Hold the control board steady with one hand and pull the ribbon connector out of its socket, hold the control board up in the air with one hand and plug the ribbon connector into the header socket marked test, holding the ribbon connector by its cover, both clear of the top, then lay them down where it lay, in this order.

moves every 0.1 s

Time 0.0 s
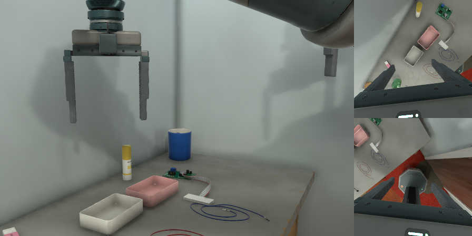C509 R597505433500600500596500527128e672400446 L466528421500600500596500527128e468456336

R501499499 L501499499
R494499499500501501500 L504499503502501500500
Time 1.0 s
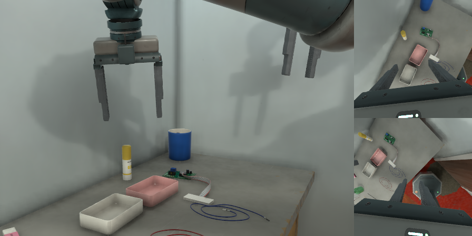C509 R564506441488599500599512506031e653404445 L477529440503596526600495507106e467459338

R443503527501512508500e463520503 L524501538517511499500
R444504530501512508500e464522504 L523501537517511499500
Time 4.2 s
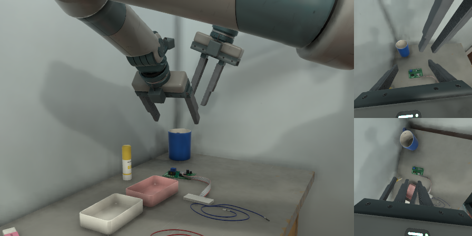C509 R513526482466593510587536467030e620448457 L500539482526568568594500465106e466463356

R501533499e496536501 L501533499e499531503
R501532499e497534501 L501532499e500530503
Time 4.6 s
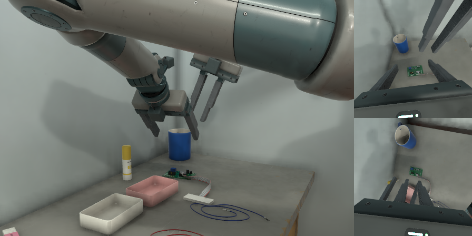C509 R513537482466593510587536467030e619458458 L500550482526568568594500465106e466473357

R502526499e497532500 L502526499e500529502
R502526499e497531500 L502525499e500529501
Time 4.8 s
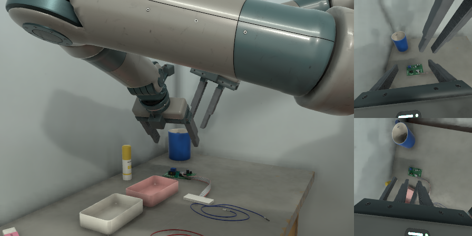C509 R513542482466593510587536467030e619463458 L500554482526568568594500465106e466478357

R501526499e497531499 L501526499e500528502
R502525499e497531499 L501525499e500528501
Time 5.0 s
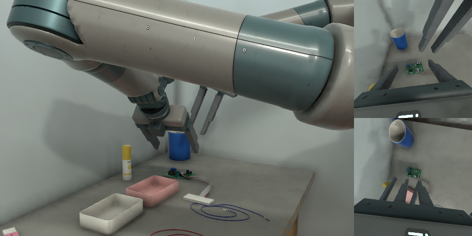C509 R513547482466593510587536467030e619467458 L500559482526568568594500465106e466482357

R502526499e497532499 L502526499e500529501
R502525499e497532499 L502525499e500530501
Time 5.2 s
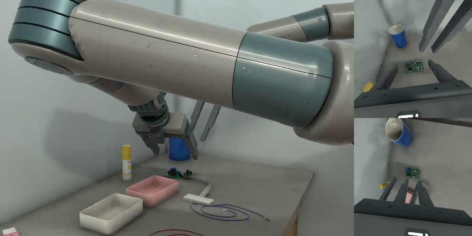C509 R513551482466593510587536467030e619472458 L500563482526568568594500465106e466487357

R501522499e497531499 L502523499e500530500
R501516499e497525499 L501516499e500523500
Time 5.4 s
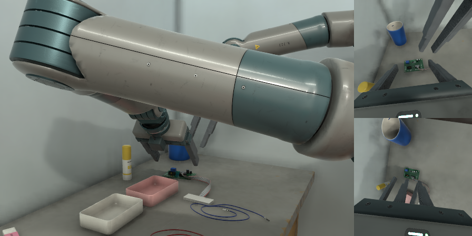C509 R513555482466593510587536467030e619477457 L500567482526569568594500465106e466492357

hold
hold
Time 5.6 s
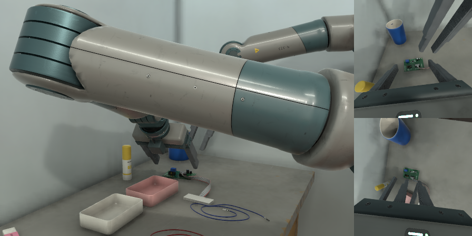C509 R513556482466593510587536467030e620479457 L500569482526568568594500465106e466495356

hold
hold
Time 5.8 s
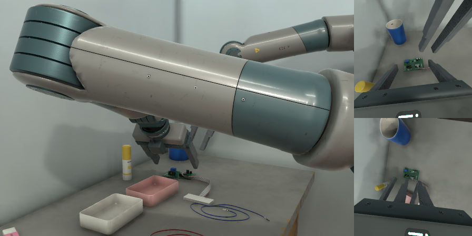C509 R513556482466593510587536467030e620480457 L500569482526568568594500465106e466495356

hold
hold
L502500500
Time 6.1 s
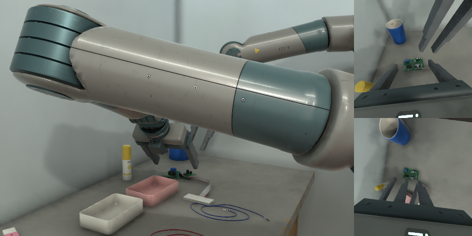C509 R513556482466593510587536467030e619480457 L500569482526568568594500465106e466495356

L503503504
L505507508
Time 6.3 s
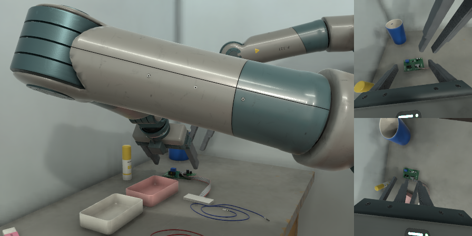C509 R513557482466593510587536467030e619480457 L500569482526568568594500465106e466495357

L506513510501500500500
L506517510
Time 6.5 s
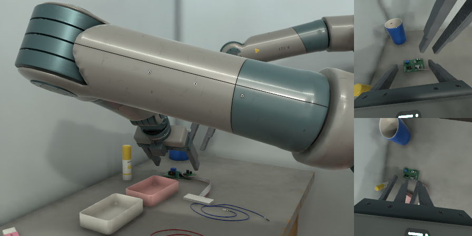C509 R513557482466593510587536467030e620480457 L501571484526568568594500465106e467494360

L505518507
L503516505500500500491
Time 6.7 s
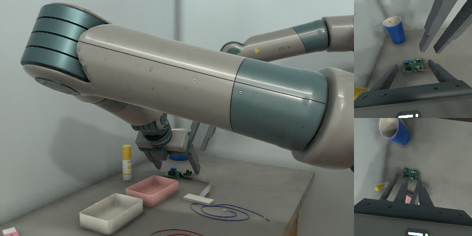C509 R513557482466593510587536467030e619480457 L502574486526568569594500465106e467494363

L502512502
L502508500
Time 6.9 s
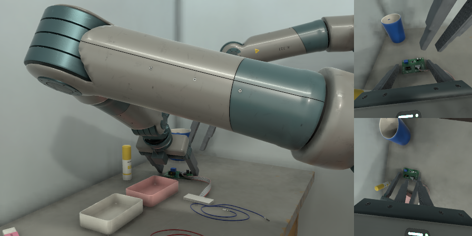C509 R513557482466593510587536467030e619480457 L502577486526568568594500465097e467494365

hold
hold
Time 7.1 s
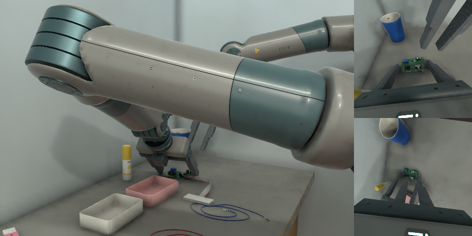C509 R513556482466593510587536467030e619480457 L502578486526568569594500465097e467494365

hold
L501502499500500500491
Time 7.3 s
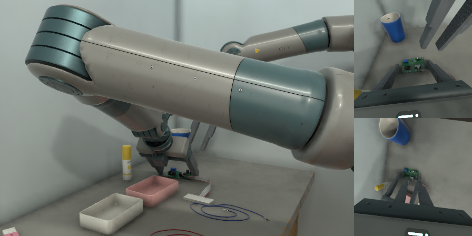C509 R513556482466593510587536467030e619480457 L502578486526568569594500465097e467494365

hold
hold
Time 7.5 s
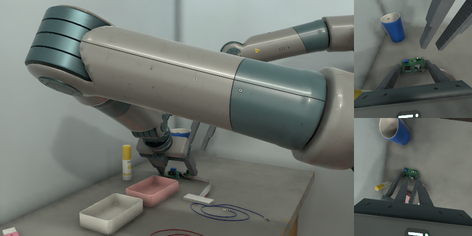C509 R513556482466593510587536467030e619480457 L502578486526568569594500465088e467494365

hold
L501502499499500500494
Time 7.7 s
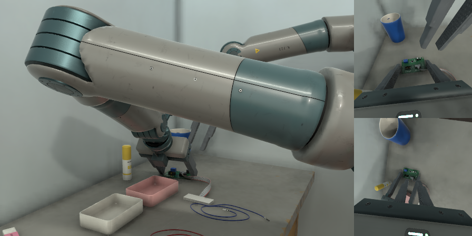C509 R513556482466593510587536467030e619480457 L502578486526567569594500465084e467494365

hold
hold
hold
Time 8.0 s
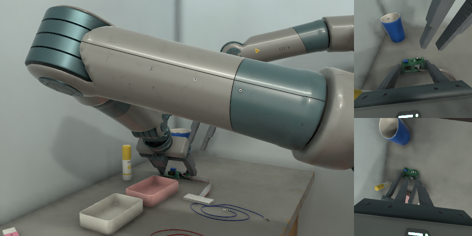C509 R514556482466593510587536467030e619480457 L502578486526568569594500465084e467494365

L502502499500500500490
L502502499500500500490
